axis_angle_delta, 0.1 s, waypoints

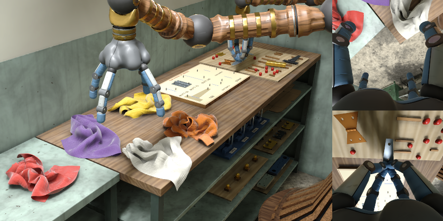R 575 -273 80, -4 0 -100, -67 74 2, 3, tips 0 -11 179, 12 0 180, 0 12 179, -11 0 179. L 520 799 259, 0 0 -100, 0 -100 0, 195, tips 0 110 179, 110 0 179, 0 -110 179, -110 0 179. Base. Camera -95 1694 746, 43 -79 -43, -87 -49 2

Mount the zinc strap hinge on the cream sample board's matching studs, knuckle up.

right position: 0.1 5.5 0.0; rotation: 0.20 0.98 0.06 1.0; gripper: 0.0; thumb: 0.0 0.5 -0.3; index: -0.9 0.0 -0.5; middle: 0.1 -0.9 -0.5; ring: 0.8 0.0 -0.4
left position: -0.1 -0.1 0.1; rotation: -0.20 -0.98 0.05 0.1
base: 0.0 0.0 0.0
